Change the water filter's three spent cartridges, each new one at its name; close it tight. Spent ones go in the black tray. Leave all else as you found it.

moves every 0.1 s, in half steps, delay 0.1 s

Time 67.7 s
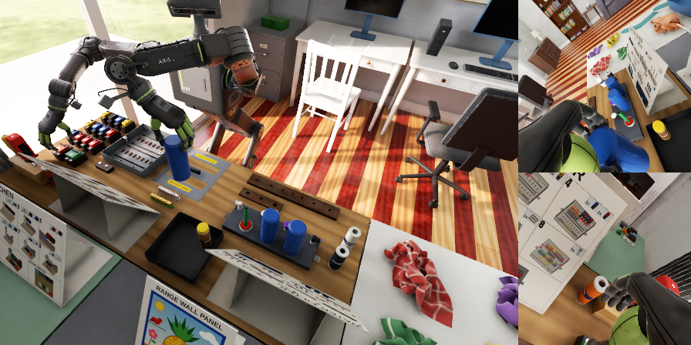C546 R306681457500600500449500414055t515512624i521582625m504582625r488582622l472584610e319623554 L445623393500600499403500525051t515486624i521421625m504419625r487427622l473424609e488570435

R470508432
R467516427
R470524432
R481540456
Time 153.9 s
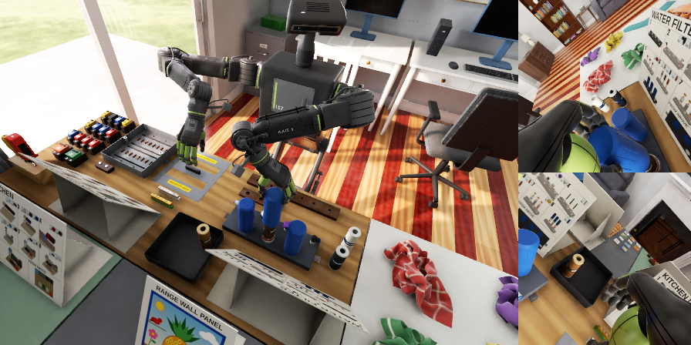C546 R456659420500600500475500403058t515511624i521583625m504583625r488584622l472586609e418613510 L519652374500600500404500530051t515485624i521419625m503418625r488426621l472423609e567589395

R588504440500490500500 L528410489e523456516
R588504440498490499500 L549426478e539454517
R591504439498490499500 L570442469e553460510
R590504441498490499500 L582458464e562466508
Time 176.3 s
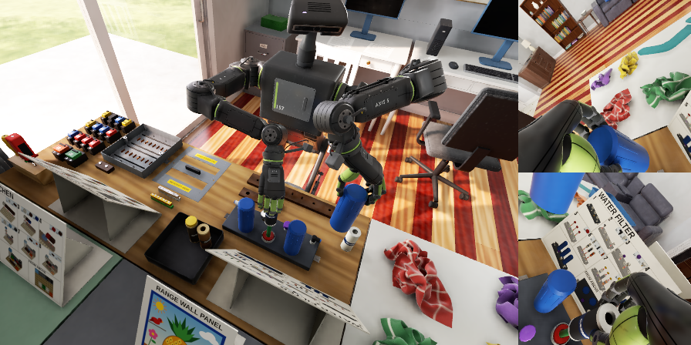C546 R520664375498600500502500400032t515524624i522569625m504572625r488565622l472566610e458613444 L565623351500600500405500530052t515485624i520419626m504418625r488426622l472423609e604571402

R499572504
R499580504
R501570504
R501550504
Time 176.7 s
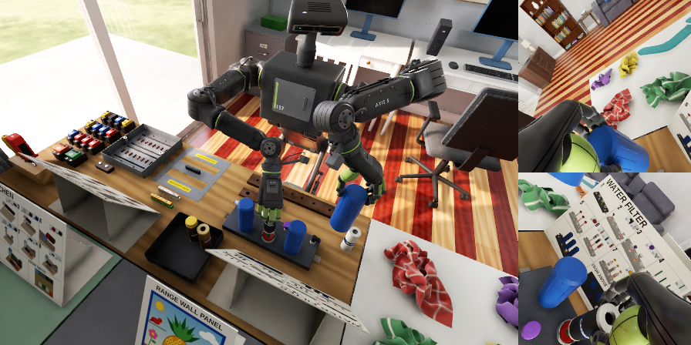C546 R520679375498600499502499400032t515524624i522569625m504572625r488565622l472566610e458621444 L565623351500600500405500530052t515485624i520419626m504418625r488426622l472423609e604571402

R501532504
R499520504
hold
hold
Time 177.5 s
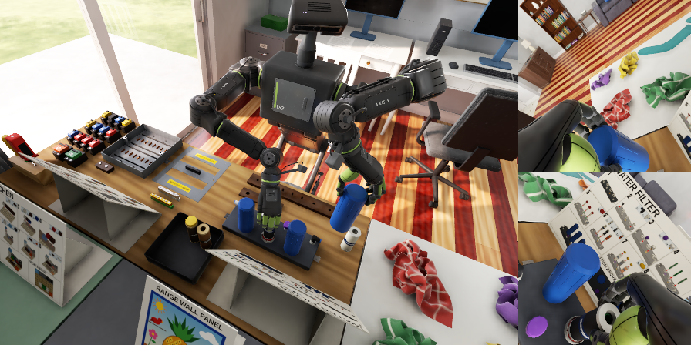C546 R521687375498600499502499400032t515524624i522569625m504572625r488565622l472566610e458626443 L565623351500600500405500530052t515485624i520419626m504418625r488426622l472423609e604571402

hold
R499496502
hold
Rt502534487i498479493m501486495
hold
Rt502532488i498480493
R499500504t501516496i499490498m500493498
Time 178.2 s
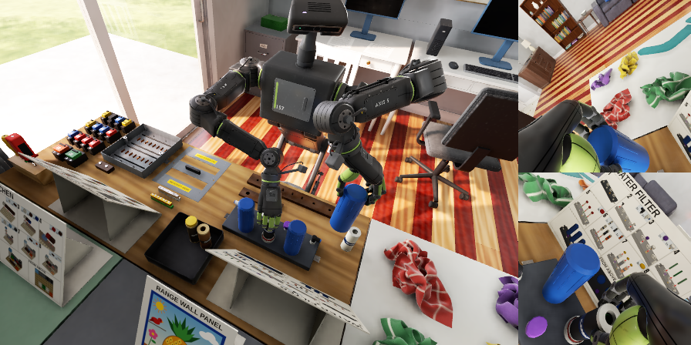C546 R521687375498600499502499400032t515524624i521569625m504572625r488565622l472566610e458626443 L565623351500600500405500530052t515485624i520419626m504418625r488426622l472423609e604571402

R497504503t501500500i501500500m499500500
R497504503500498500500t501498500i501502500m500502500r500503500l500503500
Rt501496500i501504500m500504500r500505500l500505500
R497502503502498501500t500489500i500511500m501511500r500514500l500513500
Ri499511500m500511500r500514500l501513500
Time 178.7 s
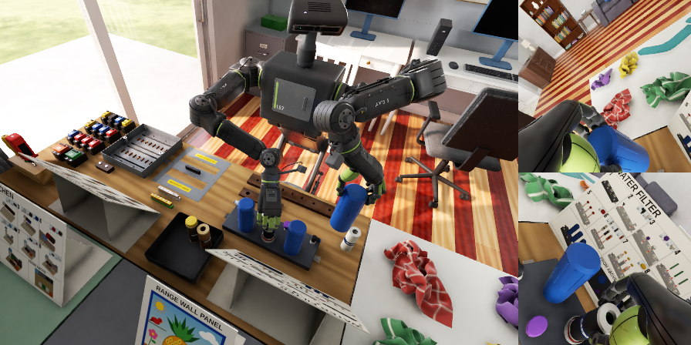C546 R520688375498600499503499400037t515521624i522572626m504574625r488567622l472569610e458626444 L565623351500600500405500530052t515485624i520419626m504418625r488426622l472423609e604571402

R499496502500498500500t500494500i499506500m500505500l500511499
R499494504t500499500m500499500
R499482504499500498500t500501500m500497500
R499464502499504496500
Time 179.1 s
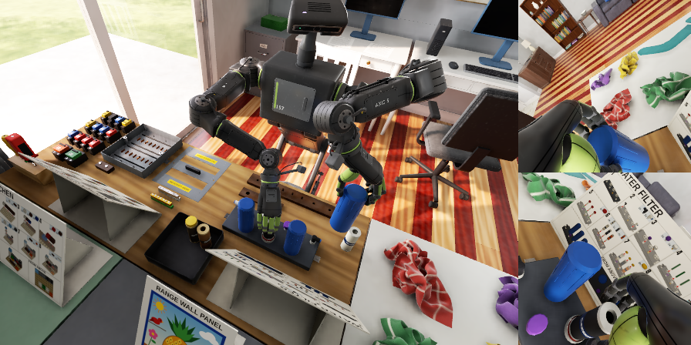C546 R520688375498600500504500400055t515512624i521581626m504582626r488581622l472582609e458626444 L565623351500600500405500530052t515485624i520419626m504418625r488426622l472423609e604571402

R491448502501508496500
R481438503501508498500
R458440503500508500500
R429454502500510500500
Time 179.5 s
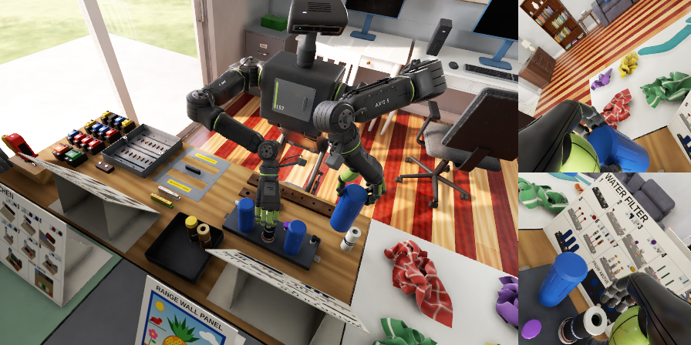C546 R518678375500600500500500400053t515513624i521581626m504581626r488581622l472583609e456621445 L565623351500600500405500530052t515485624i520419626m504418625r488426622l472423609e604571402

R410470503500510500500
R402484503500510500500
R402494503500512500500
R402500501500512500500
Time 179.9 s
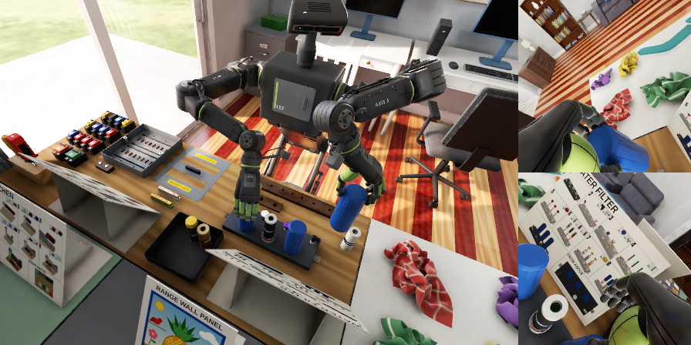C546 R501671375500600500492500400053t515513624i521581626m504581626r488581622l472583609e446617452 L565623351500600500405500530052t515485624i520419626m504418625r488426622l472423609e604571402

R402504501500512500500
R402510503500512500500
R402514503500512500500
R402516503500512500500
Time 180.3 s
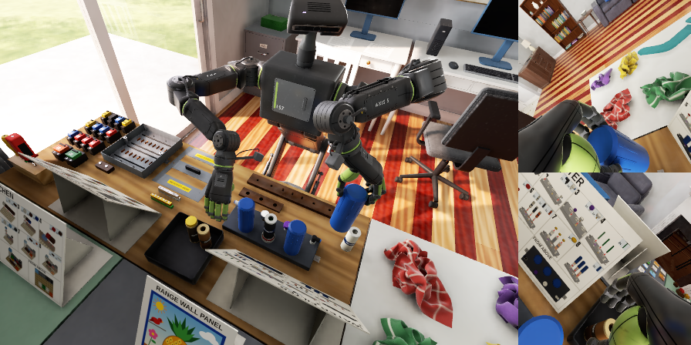C546 R479672374501600499483500401053t515513624i521581626m504581626r488581622l472583609e437618461 L565623351500600500405500530052t515485624i520419626m504418625r488426622l472423609e604571402

R406520502499512502500
R413524502499510502500
R431528503500508500500
R453528504500508500500
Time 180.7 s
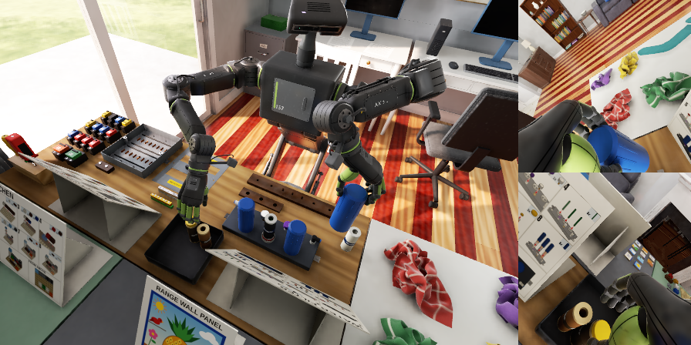C546 R459677374500600499475500403053t515513624i521581626m504581626r488581622l472583609e432621468 L564623351500600500405500530052t515485624i520419626m504418625r488426622l472423609e604571402

R474520504
hold
hold
hold
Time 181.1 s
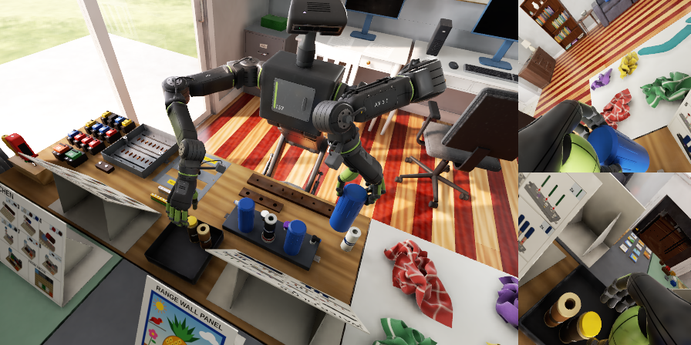C546 R452682374501600500471500404053t515513624i521581626m504581626r488581622l472583609e431623469 L564623351500600500405500530052t515485624i520419626m504418625r488426622l472423609e604571402

hold
hold
R502496501 Lt501461488
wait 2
R501502502t500499500i500501500m500501500r500501500l500501500
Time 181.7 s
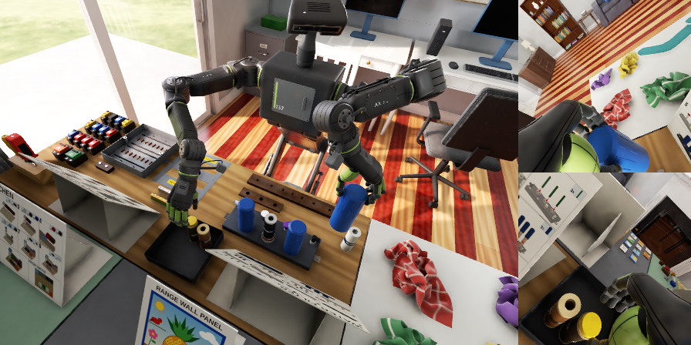C546 R452681374500600500471500404053t515513624i521581626m504581626r488581622l472583609e431623469 L564623351500600500405500530052t515485624i520419626m504418625r488426622l472423609e604571402

R501518502
R501536504502500501500
R499540504r500501500
R499536502
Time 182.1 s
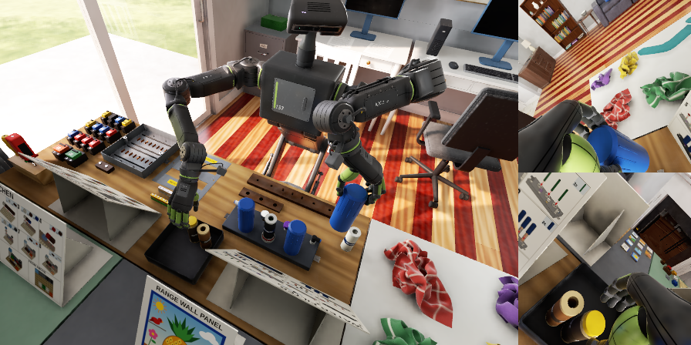C546 R452686374500600500471500404054t515512624i521581626m504582626r488582622l472584609e431625469 L565623351500600500405500530052t514485624i520419626m504418625r487426622l472423609e604571402

R501520502
R501506502
hold
hold
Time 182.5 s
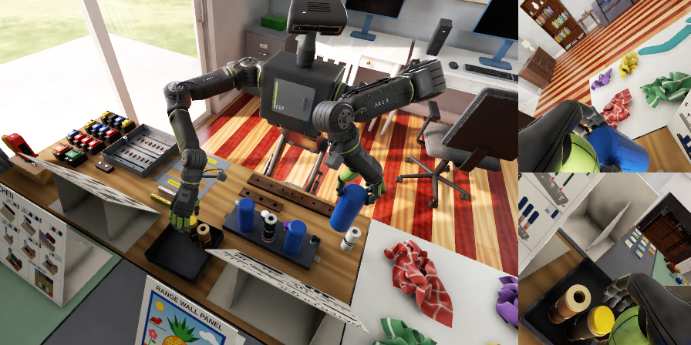C546 R452691374500600500471501404055t515512624i521581626m504582626r488582622l472584609e431628468 L564623351500600500405500530052t514485624i520419626m504418625r487426622l472423609e604571402

R501498502t500506500i500494500m500494500r500494500l501493500
Rt500503500i500499500m500499500l501494500
Rt500510499i500495499m500497499r500494500l500495500
Rt500504500i500494500m500495500r500495500l500494500
Rt500504500i500495500m500495500r500495500
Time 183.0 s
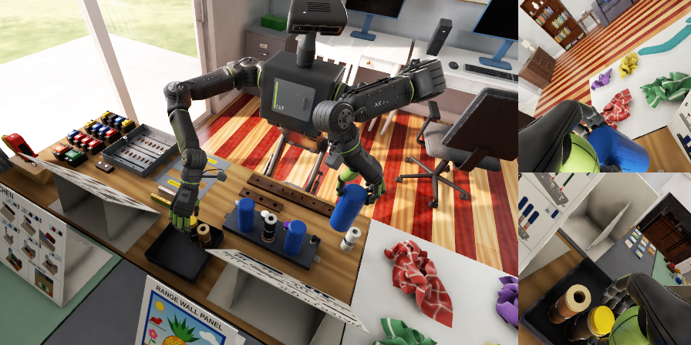C546 R452691374500600500471500404047t515517624i521578626m504579625r488577622l473578609e431628468 L564623351500600500405500530052t514485624i520419626m504418625r487426622l472423609e604571402

Rt500502500i500495500m500496500r500495500
Rt500503500i500496500m500495500
Rt500503500
Rt500505500m500499500r500497500l500497500 Lt503461488r501503499
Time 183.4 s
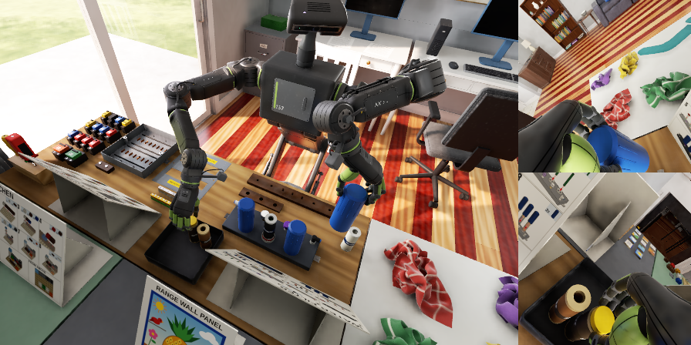C546 R452691374500600500471500404036t515521624i521572626m504572625r488571622l473573609e431628468 L564623351500600500405500530052t514485624i520419626m504418625r487426622l472423609e604571402

Rt500506499i500497499
R499494502t500508499i500495499m500498499r500495500l500495500
R501474502i500494499
R506452502498498501500m500496499
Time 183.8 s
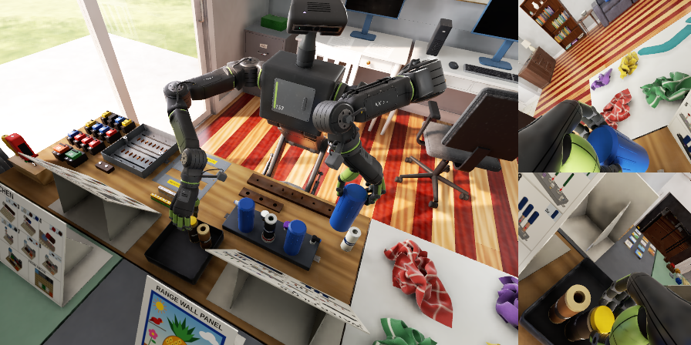C546 R452691374500600500471501404034t515523624i521571625m504572625r488568622l473570609e431627468 L564623351500600500405500530052t515485624i520419626m504418625r488426621l472423609e604571402

R529440501498494501500t501506499
R555438502500490500500r500499500l500499500
R581448501500488500500t501506499m500498500
R597458501500488500500t500505499
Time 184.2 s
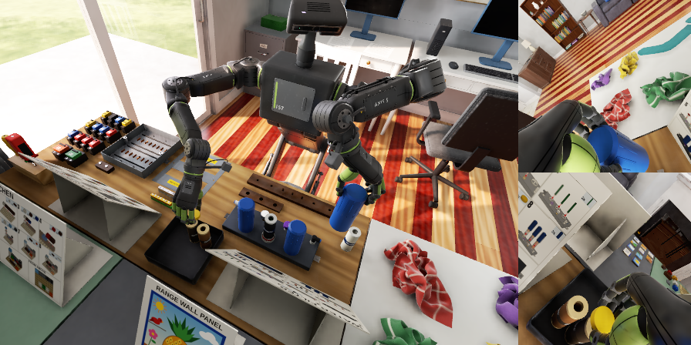C546 R458679374500600499475499403032t515523624i521570625m504571625r488565622l473567609e431622468 L564623351500600500405500530052t515485624i520419626m504418625r488426621l472423609e604571402

R603468502500488500500t500504499i500496499
R605474501500486500500i500497499
R605478501501486498500
R605480503501488498500m500499500
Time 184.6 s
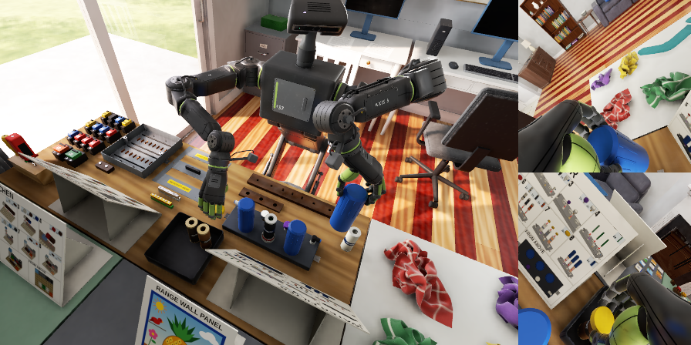C546 R480672375499600499485499401033t515523624i521570625m504571625r488564622l472567609e437618461 L565623351500600500405500530052t515485624i520419626m504418625r488426621l472423609e604571402

R607484503500488500500
R605486503500486500500
R601488502500486500500i499497500m500498499
R593490502500488500500
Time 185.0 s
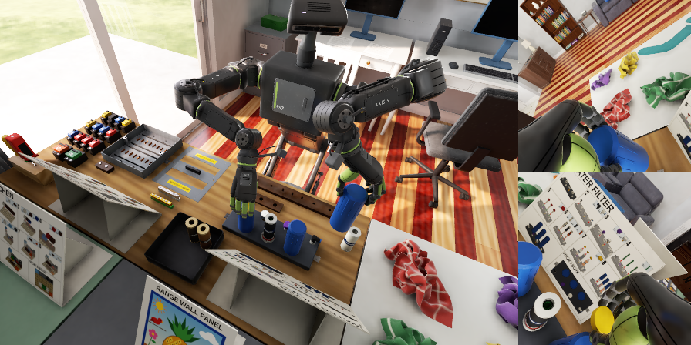C546 R503669375500600500495500400033t515523624i521570625m504571626r488564622l472567609e447616451 L565623351500600500405500530052t515485624i520419626m504418625r488426621l472423609e604571402

R572492502499492498500
R549494503499494498500
R524496502
Rm500499500
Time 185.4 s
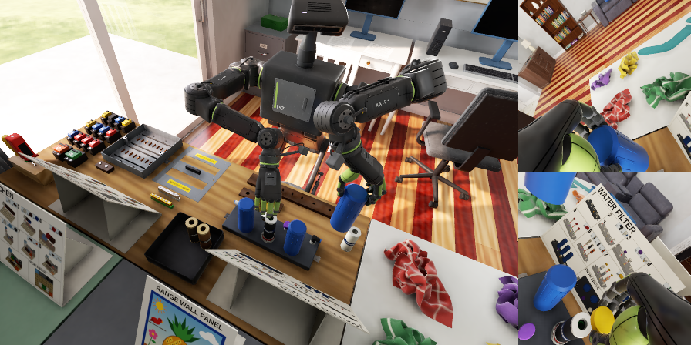C546 R520668375500600500502500400033t515523624i521570626m504571625r488564622l472567609e456616445 L565623351500600500405500530052t515485624i520419626m504418625r488426621l472423609e604571402

R499498504500500500500
hold
hold
hold
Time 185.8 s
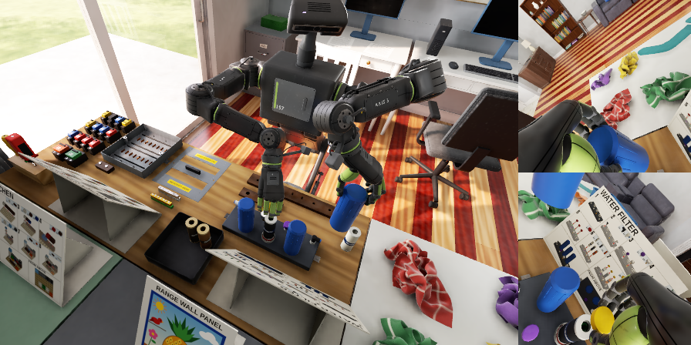C546 R521668375500600500502500400033t515523624i521570626m504571625r488564622l472567609e457616445 L565623351500600500405500530052t515485624i520419626m504418625r488426621l472423609e604571402

hold
R497498503
hold
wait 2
R499518502
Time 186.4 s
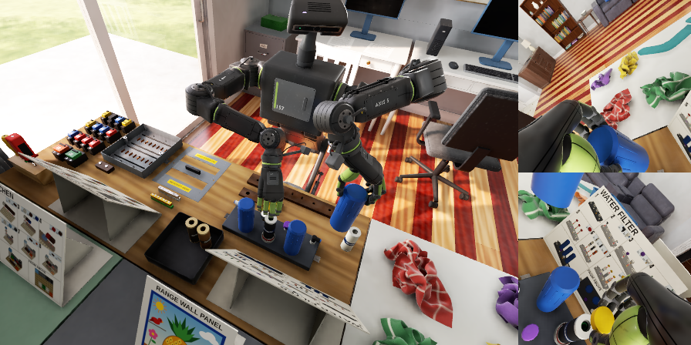C546 R520668375500600500502500400033t515523624i521570626m504571625r488564622l472567609e457616445 L565623351500600500405500530052t515485624i520419626m504418625r488426621l472423609e604571402

R501538504
R501548504
R501544504
R499532504
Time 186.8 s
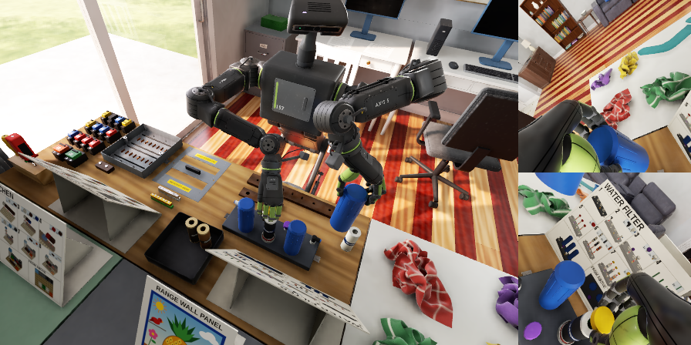C546 R520675375500600500502500400033t515523624i521570626m504571625r488564622l472567609e457619444 L565623351500600500405500530052t515485624i520419626m504418625r488426621l472423609e604571402

R499520502
R499514502
R499512504
R499508504
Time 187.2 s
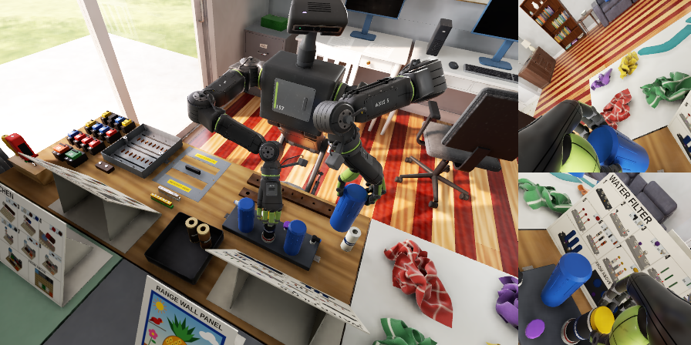C546 R521681375500600500502500400033t515523624i521570626m504571625r488564622l472567609e457623444 L565623351500600500405500530052t515485624i520419626m504418625r488426621l472423609e604571402

hold
R499502504
hold
R499498502500500500500t501505499i500496499
hold
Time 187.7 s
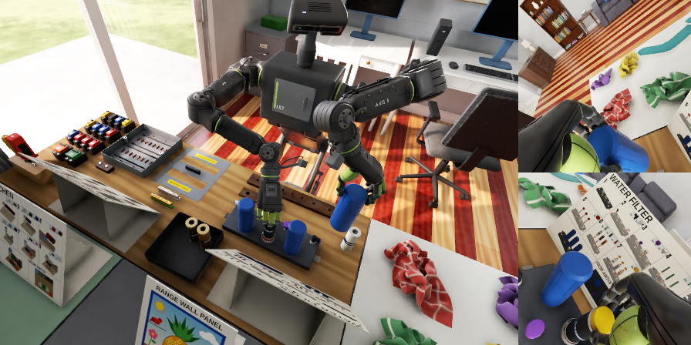C546 R520682375500600499502499400033t515523624i521570626m504571625r488564622l472567609e457623444 L565623351500600500405500530052t515485624i520419626m504418625r488426621l472423609e604571402

hold
hold
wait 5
R499500504t500502500i500499500m500499500
R499502504502498501500t500499500i500501500m500501500
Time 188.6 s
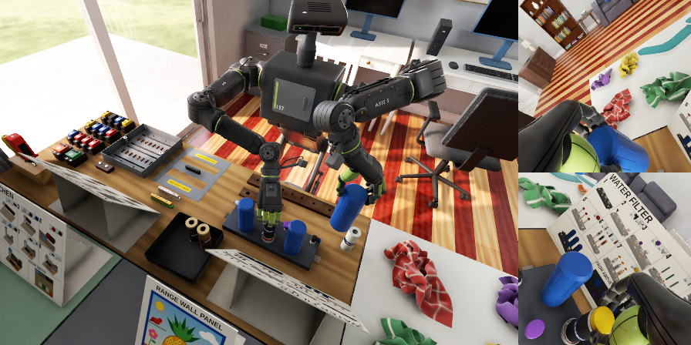C546 R520682375500600499502499400033t515523624i521570625m504571625r488564622l472567609e457623444 L565623351500600500405500530052t515485624i520419626m504418625r488426621l472423609e604571402

Rt500497500i500502500m500503500r500503500l500503500
R499500504500498500500t500496500i500504500m500505500r500505500l500505500
R499498504500498500500t500491500i500510500m500509500r500514500l500513500
R499492502500498500500t500493500r500514500
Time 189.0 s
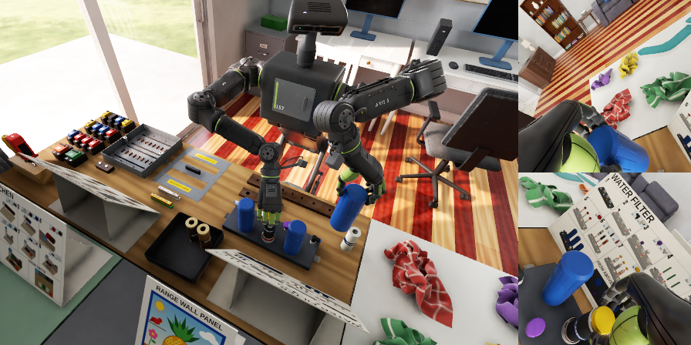C546 R520682375500600500503500400038t515520624i521572625m504574625r488567622l472569609e457623444 L565623351500600500405500530052t515485624i520419626m504418625r488426621l472423609e604571402

R499474502500500500500i500506500l500508500
R498454506500504500500i500501500m500501500l500505500 L497498505
R486438513500506500500 L482504514
R471430523498506499500 L461514523
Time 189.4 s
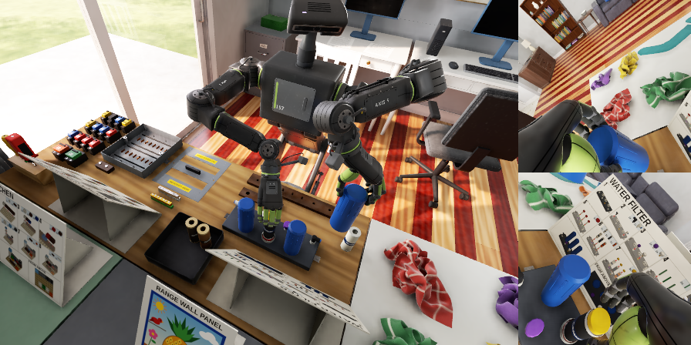C546 R520677375499600500503500400052t515514624i521581626m504581625r488580622l472581609e457620444 L564623351500600500405500530052t515485624i520419626m504418625r488426621l472423609e604571402

R451436539500508500500 L437524533
R433446551500508500500 L421530541
R425456557500508500500 L414534545e431506496
R424464561500508500500 L413536547e426508499
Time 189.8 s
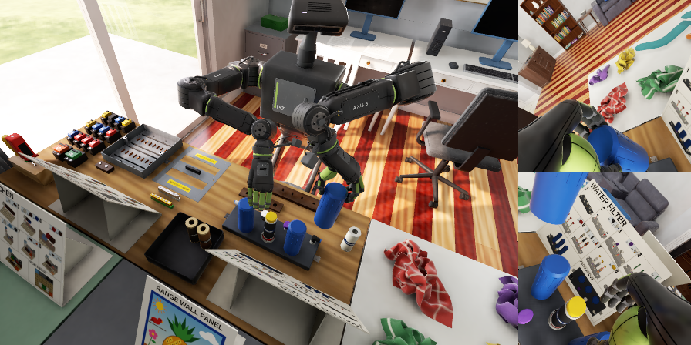C546 R510664383500600499497499400052t515513624i521580626m504581625r488581622l472583609e447612452 L552629357500600500405500530052t515485624i520419626m504418625r488426621l472423609e595572400

R426470561502506501500 L415536548e423514500
R424472561502506501500 L415536546e421518502
R424476563502508501500 L418534545
R422480562500508500500 L423532540
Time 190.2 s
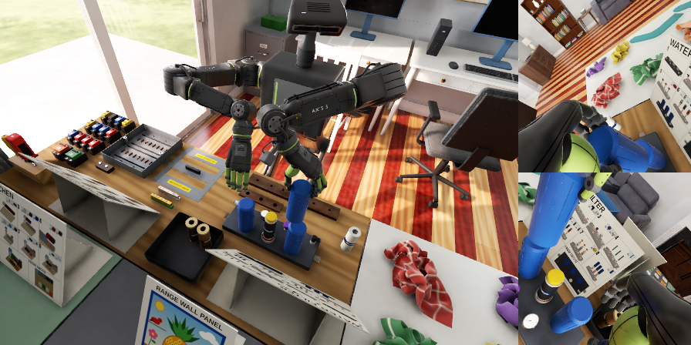C546 R494657395500600500492500400052t515513624i521580626m504581625r488581622l472583609e434609467 L533637367500600500405500530052t515485624i520419626m504418625r488426621l472423609e579574401

R422484562500508500500 L439526534
R422484562502508501500 L458518524
R424488563502508501500 L480506511
R426492561502506501500 L497500503
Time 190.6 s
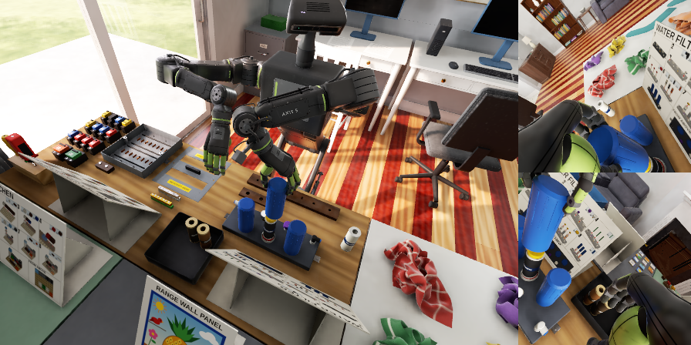C546 R476654409500600499486499401052t515513624i521580626m504581625r488581622l472583609e423609486 L519644374500600500405500530052t515485624i520419626m504418625r488426621l472423609e566579402

R428496560502506501500
R432500554502508501500
R447508544 L504498501500498500500
R466514528499504502500
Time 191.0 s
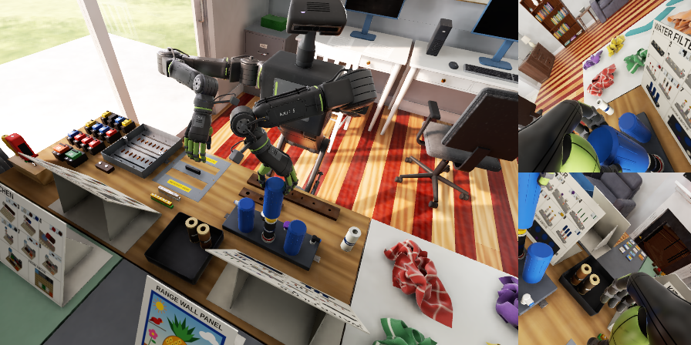C546 R459653422500600500480500402052t515513624i521580626m504581625r488581622l472583609e418613507 L518644374500600500405500530052t515485624i520419626m504418625r488426621l472423609e565579402

R484510514
hold
hold
hold
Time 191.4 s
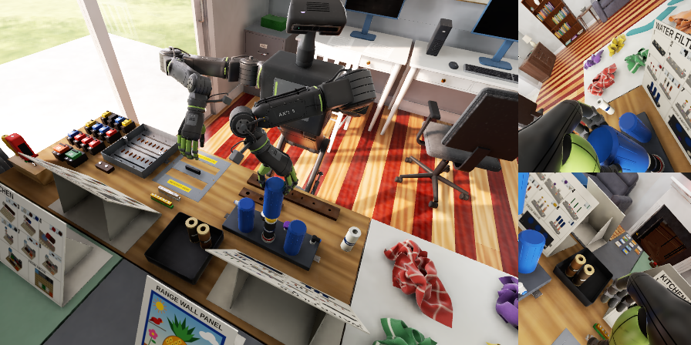C546 R454655425500600499479499402052t515513624i521580626m504581625r488581622l472583609e418615514 L518644374500600500404500529052t515485624i520419626m504418625r488426621l472423609e565579402

hold
hold
R504498499 L504496501
L506496500
R504496499 L507498498
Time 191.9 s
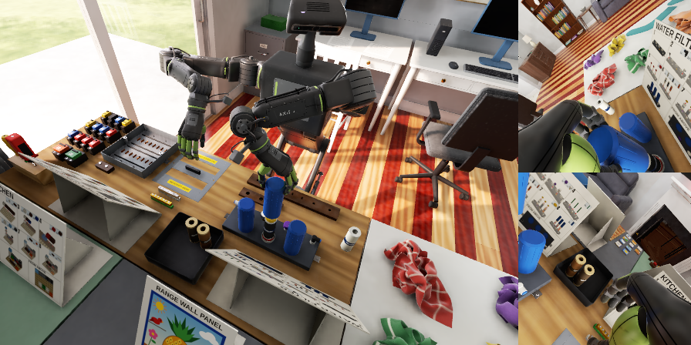C546 R454655425500600500479500402052t515513624i521580626m504581625r488581622l472583609e418615514 L518644374500600500404500529052t515485624i520419626m504418625r488426621l472423609e565579402

R504496501
hold
hold
L500520500
L499546498
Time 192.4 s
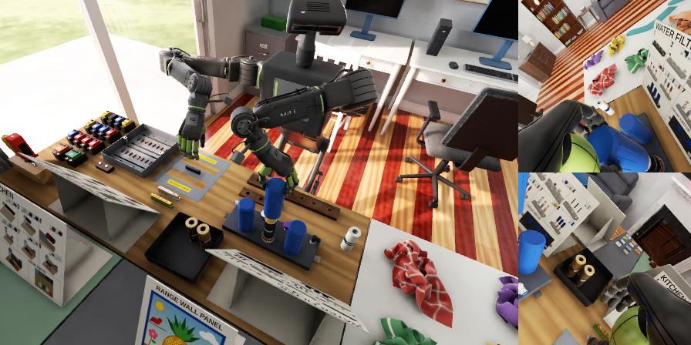C546 R454655425500600500479500402052t515513624i521580626m504581625r488581622l472583609e418615513 L519644374500600500404500529052t515485624i520419626m504418625r488426621l472423609e565580401

L501568496e485528488
L502582499e485534488
L504590501e483542485
L502590501e484548483
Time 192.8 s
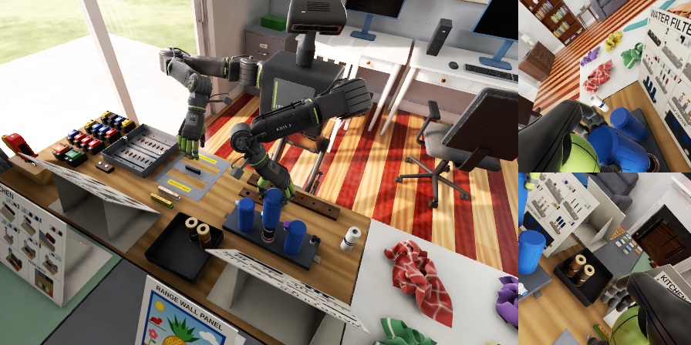C546 R454655425500600500479500402052t515513624i521580626m504581625r488581622l472583609e418615513 L518658373500600500404500529052t515485624i520419626m504418625r488426621l472423609e563585399

L502576501e491552479
L504562501e495550480
L504542501e497536487
L504526501
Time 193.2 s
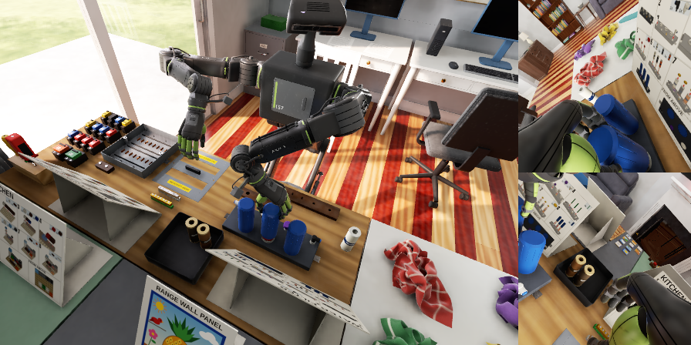C546 R454655425500600500479500402052t515513624i521580626m504581625r488581622l472583609e418615513 L518676373500600500404500530052t515485624i520419626m504418625r488426621l472423609e561596395

L502516501
L503514503500508500500
L503508503500550500500e525512484
L502502499498594501500e557510472
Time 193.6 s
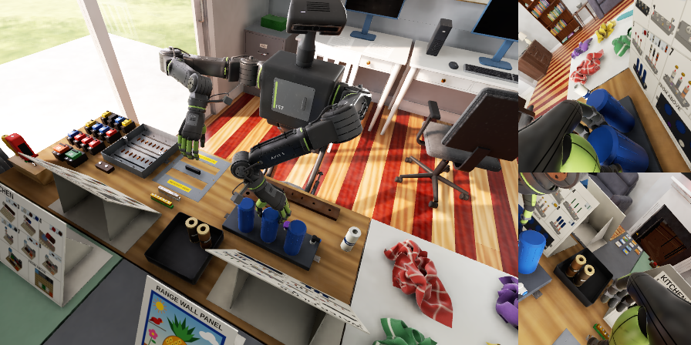C546 R454655425500600500479500402052t515513624i521580626m504581625r488581622l472583609e418615513 L518681374500600501405500532052t514485624i520419625m504418625r488426621l472423609e561599394

L502502499498614501500e572508469
L502500499498618499500
L502500499500618500500i500521497r500503500
L504500499500618500500e592480489
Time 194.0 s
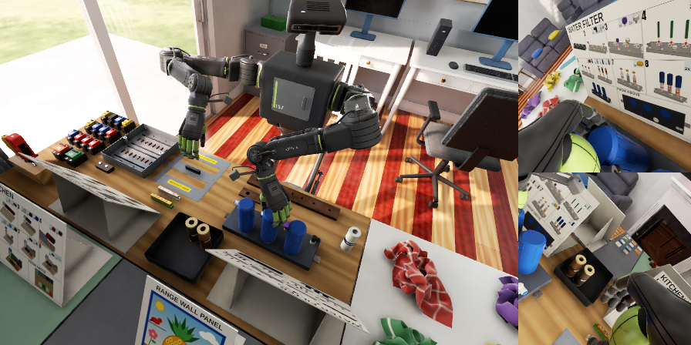C546 R455655425500600500479499402052t515513624i521580626m504581625r488581622l472583609e418615513 L518681375500600500455500589052t514486624i520420626m504418625r488426621l472423609e575599388

L504500499498618499500t503460487r500501500
L504500499498618501500r500499500e604496496
L505500497499612502500
L505498497498604499500e573494507
